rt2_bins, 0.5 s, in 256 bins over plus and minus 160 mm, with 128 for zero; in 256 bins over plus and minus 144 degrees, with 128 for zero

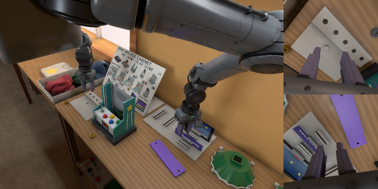R 404 -308 141, 0 0 -100, -90 44 0, 25. L 282 281 103, 0 0 -100, 56 -83 0, 42. Base. Camera -122 -534 728, 58 55 -60, 71 -70 6

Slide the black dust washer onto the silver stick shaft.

0 128 128 128 128 128 128 187 194 78 89 128 128 151 140 128 128 128
